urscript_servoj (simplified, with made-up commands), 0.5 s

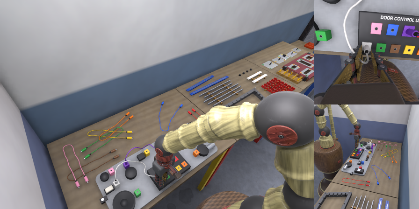R joints -32 -5 34 119 3 35 9, 333 202 894, -8 -2 -100, 35 -94 -1, 22. Torso joints 176. Base. Camera 31 411 1755, 64 -31 -70, -38 -92 6
servoj([-0.5661, -0.0808, 0.6002, 2.0742, 0.0484, 0.6171, 0.1657])
rq_move(212)
set_torso([0.176])
set_base([0.000, 0.000, 0.0000])

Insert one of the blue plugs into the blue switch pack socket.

servoj([-0.5227, -0.2274, 0.4891, 2.1258, 0.0251, 0.8199, 0.0673])
rq_move(200)
